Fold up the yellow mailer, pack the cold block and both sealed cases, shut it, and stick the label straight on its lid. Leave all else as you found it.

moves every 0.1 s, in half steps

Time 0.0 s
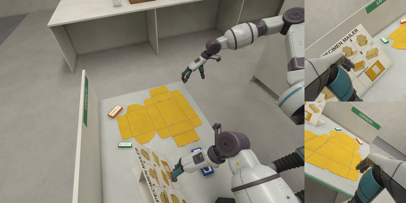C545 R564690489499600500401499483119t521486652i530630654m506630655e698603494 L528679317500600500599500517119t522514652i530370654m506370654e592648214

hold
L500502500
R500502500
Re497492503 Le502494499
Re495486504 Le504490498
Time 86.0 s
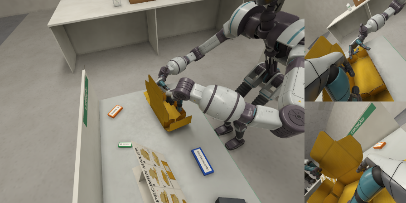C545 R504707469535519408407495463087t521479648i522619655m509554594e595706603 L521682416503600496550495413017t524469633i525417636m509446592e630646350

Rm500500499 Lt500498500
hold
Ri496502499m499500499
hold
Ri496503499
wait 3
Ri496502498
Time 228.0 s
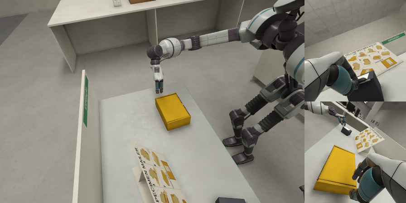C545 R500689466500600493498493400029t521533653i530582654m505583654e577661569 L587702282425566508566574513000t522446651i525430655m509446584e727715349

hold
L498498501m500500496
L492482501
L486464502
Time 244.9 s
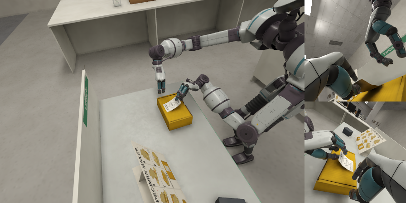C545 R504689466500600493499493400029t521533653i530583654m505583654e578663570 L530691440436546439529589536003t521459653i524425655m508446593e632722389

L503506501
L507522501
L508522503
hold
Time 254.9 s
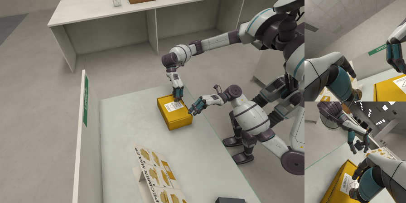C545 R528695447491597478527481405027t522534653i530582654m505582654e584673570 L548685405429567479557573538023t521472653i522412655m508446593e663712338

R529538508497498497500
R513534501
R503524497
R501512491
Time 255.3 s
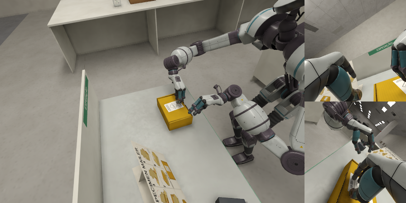C545 R531699448491597477527481406027t522534653i530582654m505582654e587676572 L548684405429567478557573538023t521472653i522412655m508446593e663712338

R504510488
R504510483
R505510481t500502500
R504510479
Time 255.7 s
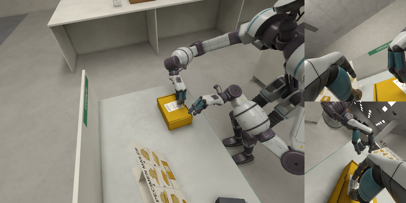C545 R532699445491597478527481406028t520533654i530582654m505582654e586677570 L548685405429567478557573538023t521472653i522412655m508446593e663712338

R503510481t501503499
R502510488
Rt502503499
hold
Rt502502500
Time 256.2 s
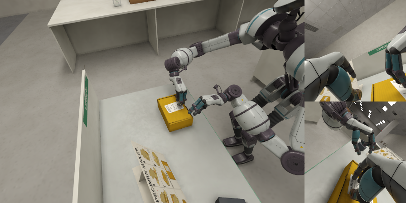C545 R532700443491597478527481406027t520534653i530582654m505582654e586677569 L548685405429567478557573538023t521472653i522412655m508446593e663712338

hold
R500502496504500498500t503502501
R501490493513502499500
R501488482522504500500
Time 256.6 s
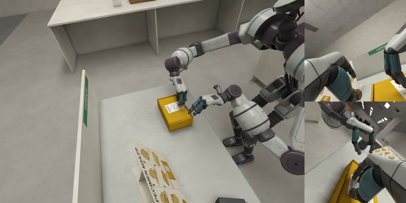C545 R532699443491598484527487405026t522536653i530582654m505582654e584676568 L548685405429567478557573538023t521472653i522412655m508446593e663712338

R501494470524506501500t501501500
R500508468520504501500t499499500
R501518480511502500500
R500520496
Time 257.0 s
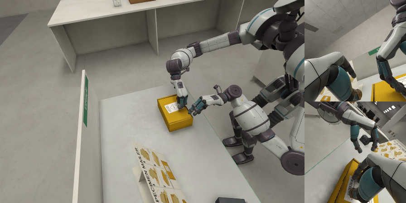C545 R532700438491599496524498403026t522535653i530582654m505582654e578672561 L548685405429567478557573538023t521472653i522412655m508446593e663712338

R499516503t499499500
R491516499e499500498
R477514492
R467514488t499497500
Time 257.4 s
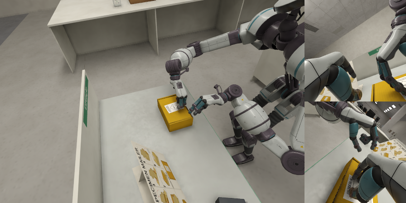C545 R530701438491599496524498403025t525536653i530582654m505582654e577672560 L548684406429567478557573538023t521472653i522412655m508446593e663712338

R460514486t496497500
R460514486t495497500
R461514488t494496501i499500500
R461512488t496500500i499499500m500499500
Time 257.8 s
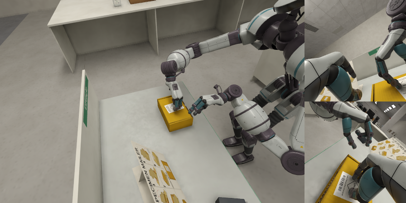C545 R524700435491600496524498403025t525536653i530581654m505582654e574671555 L548684405429567478557573538023t521472653i522412655m508446593e663712338

R459512489t497505499i500496499m500497499
R460512486t498510498i500493499m501496499
R460512486i500495499
R462510485t498504500m500499500
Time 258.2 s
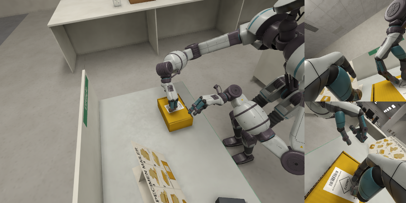C545 R516701432491600496524498403011t524544651i530574653m506578653e572670549 L548685405429567478557573538023t521472653i522412655m508446593e663712338

R462510487t498498500i500502500m500501500
R469502489t497497501i500503501m500500501
R481486495t497495501i500503501
R488472507497502503500i500503501
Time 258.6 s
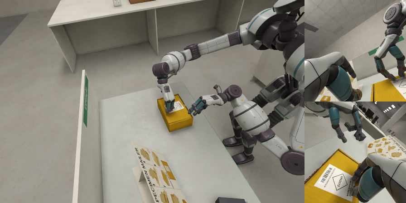C545 R511699430491600496524498403016t523541652i530577654m506579654e570669545 L547685405429567478557573538023t521472653i522412655m508446593e663712338

R487460527492506507500t499493501i500504501m500502500e505486535
R483460544490508508500t499494501i500504501m500503500
R479460550488508507500
R485472536490506506500
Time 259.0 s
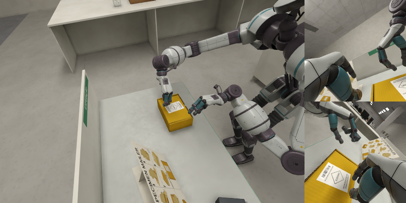C545 R508691438486598489519492402026t521535653i530581655m506581654e572667553 L548685405429567478557573538023t521472653i522412655m508446593e663712338

R490486517
R497498503
hold
hold
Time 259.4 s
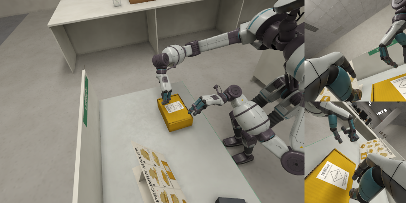C545 R507690439484598488519491402026t521534653i530581655m506581654e573667555 L548685405429567478557573538023t521472653i522412655m508446593e663712338

R508490540502506495500t500498500i500502500m500502500 L500490483
R513482581503512490500 L500480463
R517474605502516488500t500495500i500505500m500505500 L499474451t500504500i499496500e513466454
R521476604501514487500t500499500i500501500m500501500 L501476450t500501500i500499500e513464454
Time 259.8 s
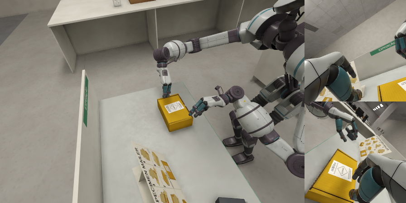C545 R510686455489599490510492401033t521531653i530585655m506585655e577665565 L547681398429567479557573538026t521474653i522410655m508446593e665708333

R518478603501514487500t500496500i500504500m500504500 L499474449t501503500i500497500e514464455
R517480601503514486500t500498500i500501500m500501500 L498478453t500506500i499495500e515470462
R516478604503516486500t500495500i500505500m500505500 L499484470i499495500e507480475
R516478597503514486500t500493500i500507500m500507500e538472567 Lt500504500
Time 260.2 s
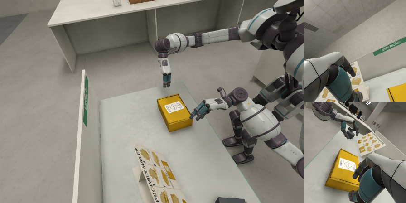C545 R513682476497600492499492400040t521528653i530588655m506588655e585662580 L547677390429567479557573538033t521479653i521405655m508446593e668702325

R511486565t500491500i500509500m500509500
R503494524500504496500
hold
R498502496
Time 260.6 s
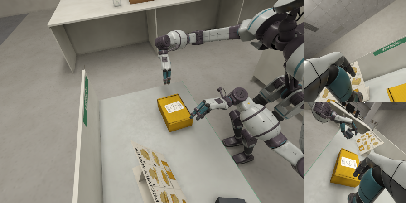C545 R514680481500600493496493400055t521520653i530596655m506596655e588659586 L547677391429567478557573538034t521480653i521405655m508446593e668702325

hold
hold
hold
hold
hold
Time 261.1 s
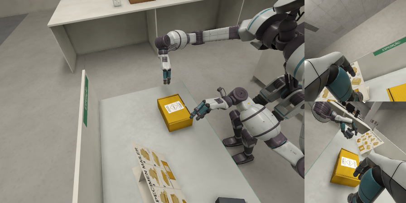C545 R514680481500600493496493400055t521520653i530596655m506596655e588659586 L548677391429567478557573538034t521480653i521405655m508446593e667702325

hold
hold
L500500500
hold
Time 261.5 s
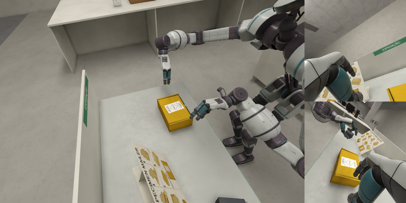C545 R514680481500600493496493400055t521520653i530596655m506596655e588659586 L547677391429567478557573538034t521480653i521405655m508446593e667702325

hold
hold
hold
hold
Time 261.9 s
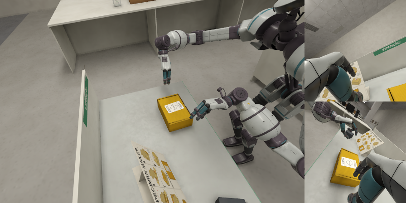C545 R514680481500600493496493400055t521520653i530596655m506596655e588659586 L547677391429567478557573538034t521480653i521405655m508446593e667702325

done
